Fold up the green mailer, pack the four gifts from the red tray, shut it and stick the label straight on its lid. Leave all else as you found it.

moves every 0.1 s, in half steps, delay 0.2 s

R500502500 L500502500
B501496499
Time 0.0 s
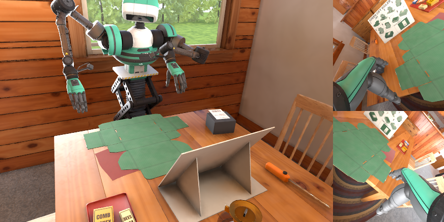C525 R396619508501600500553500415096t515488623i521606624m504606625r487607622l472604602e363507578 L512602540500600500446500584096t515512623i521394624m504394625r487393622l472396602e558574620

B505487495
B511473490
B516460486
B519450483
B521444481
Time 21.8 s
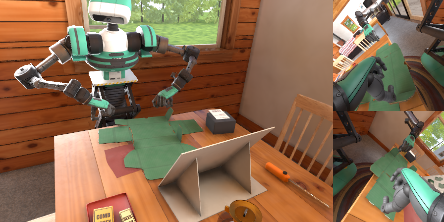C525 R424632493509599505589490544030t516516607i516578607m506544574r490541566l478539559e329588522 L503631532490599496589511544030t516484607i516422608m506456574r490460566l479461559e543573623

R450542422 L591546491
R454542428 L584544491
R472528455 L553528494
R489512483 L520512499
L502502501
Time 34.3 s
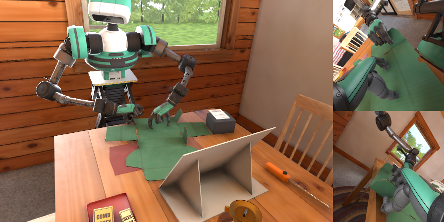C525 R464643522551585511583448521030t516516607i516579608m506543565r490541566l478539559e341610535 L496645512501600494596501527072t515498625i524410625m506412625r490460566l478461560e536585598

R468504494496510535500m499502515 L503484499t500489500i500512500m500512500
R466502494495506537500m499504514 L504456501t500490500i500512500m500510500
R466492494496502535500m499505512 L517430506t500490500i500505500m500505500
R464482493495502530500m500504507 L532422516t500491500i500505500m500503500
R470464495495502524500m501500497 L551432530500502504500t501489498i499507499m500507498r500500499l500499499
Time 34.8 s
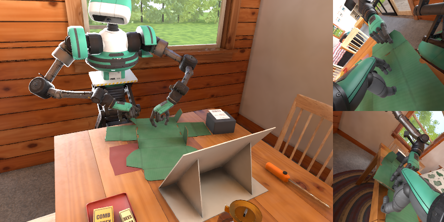C525 R455644520524597504596475515030t516516607i516579608m505543584r490541566l478539559e338605530 L496639512501600495596501527039t515483625i524428625m506430625r490460566l478461560e538582599

R480450497497500518500i500499499m501499492 L567448544501504509500t500499500i500502500m500501500r499500500l501500500
R490462498m500497490 L578474559503508516500t500498500i500502500m500501500e518474554
Rm500498493 L586496568503512520500t500501501i500499501m500497501r500500501
Rm500499494 L589508571502514524500
Rm500501496 L585510570502514524500i500499500
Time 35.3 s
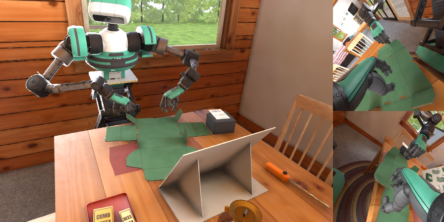C525 R448635519509600502598491516030t516516607i516578607m506543580r490541566l478539559e339601526 L512625523493600495597508523027t515475624i524432625m506433625r490460566l479461560e543575611

L557508547501510515500
L523506519
L501504503502500501500
hold
hold
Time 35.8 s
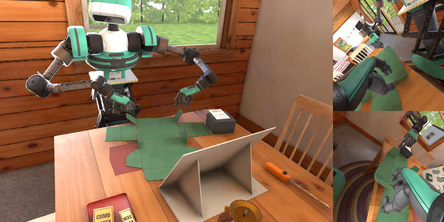C525 R448635519509600502598491516030t516516607i516578607m506544575r490541566l478539559e339601526 L526626535479598496596521516028t515475625i524431626m506432625r490460566l479461560e543575617

hold
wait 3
L499504497
hold
hold
hold
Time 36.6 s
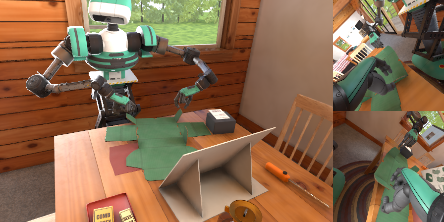C525 R448635519509600502598491516030t516516607i516578607m506544575r490541566l478539559e339601526 L525626534479598497596521516028t515475625i524431626m506432625r490460566l479461560e543575616

L498534499499500502500t500494500i500506500m500505500
L496562499499500504500
L490566498499500508500t500494500i500506500m500505500
L488548498498500510500t500495500i500506500m500505500
L490526498499500508500t500495500i500506500m500505500
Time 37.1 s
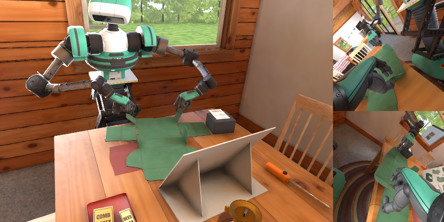C525 R448635519509600502598491516030t516516607i516578607m506544575r490541566l478539559e339601526 L524636534476597496596524516017t515469625i524437626m506437625r490460566l479461560e542579615

L496510499t499495500i500506500m500505500
Lt499495500i500506500m500505500
Lt500495500i500506500m500505500
Lt500494500i500506500m500505500
R498502499 Lt500497499i499503499
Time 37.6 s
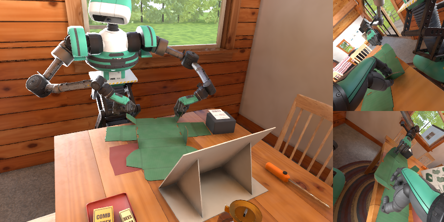C525 R448635519509600502598491516030t516516607i516578607m506544575r490541566l478539559e339601526 L523639534472596496595528516002t515462625i524445626m506444626r490460566l479461560e541581614

R489502494500498500500 Lt501490496i498506497m500503498r500500499l500500499
R479502488500494500500 Lt502482493i497509496m500506496r500500497l500500497
R471502485500492500500 Lt503476490i497512495m499508494
R470502484499492502500 Lt503478491r500500497l501500497
R471502485499492502500 L495502502500498500500m499509496r500500497l501499497
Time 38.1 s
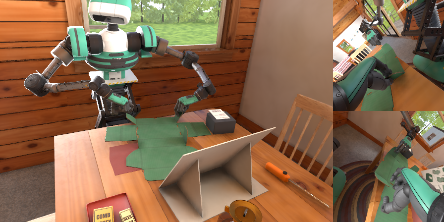C525 R445635517509600502598491519030t516516607i516578607m506544575r490541566l478539559e335599526 L523639534472596496595528516000t515460624i524447626m506446625r490460564l479461557e541581614

R471504485500492500500 L487502501r500500497e503490510
R471504485500492500500 L477502504500496500500r500500497l500500498
R470502483500492500500 L468502505500494500500r500500497l500500498
R472502483500492500500 L457504505500490500500
R471502485500492500500 L451504505500490500500
